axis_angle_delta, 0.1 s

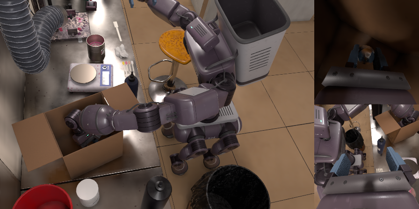R 460 -196 502, -6 86 -50, 100 5 -4, 94. L 760 286 82, -34 47 -81, 81 58 0, 38. Camera 729 860 1274, -22 -53 -82, -97 22 12

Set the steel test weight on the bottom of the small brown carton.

right position: 0.0 0.0 0.1; rotation: -0.09 -1.00 -0.02 0.1
left position: -0.1 0.0 0.0; gripper: 7.8
